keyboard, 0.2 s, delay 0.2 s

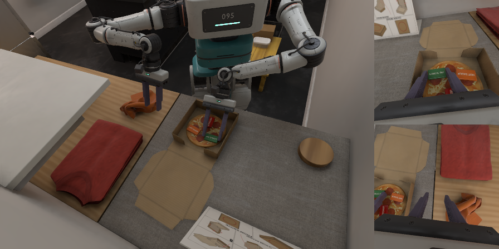R -221 639 574, -18 94 -29, -87 -1 50, 52. L 24 739 464, -27 70 -66, -92 0 38, 59. Base. Camera 770, -9 81 58, 99 11 0

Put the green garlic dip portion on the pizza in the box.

L> d1 z16
